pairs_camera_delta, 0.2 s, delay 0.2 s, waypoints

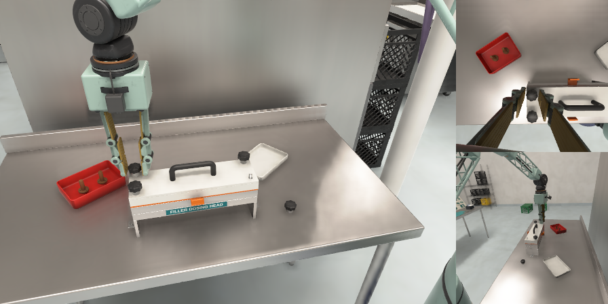R -224 29 811, -1 82 57, 100 -3 6, 38. Base. Camera 1505, 1 -82 -57

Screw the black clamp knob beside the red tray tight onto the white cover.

position x=+0 y=+0 z=+0 rotation rx=+0.4 ry=-31.0 rz=-21.5 | base forward=+0 left=+0 turn_left=+0.0
